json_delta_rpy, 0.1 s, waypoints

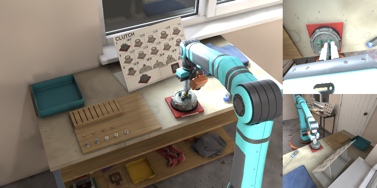R 597 -299 101, 0 0 -100, -26 -96 0, 9. Camera -161 671 1103, 57 -50 -65, -68 -74 -2

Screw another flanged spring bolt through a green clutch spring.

{"arm": {"position": {"x": -0.2, "y": -0.4, "z": -0.9}, "rotation": {"roll": 0.2, "pitch": 0.0, "yaw": 45.7}, "grip": 0.14}}
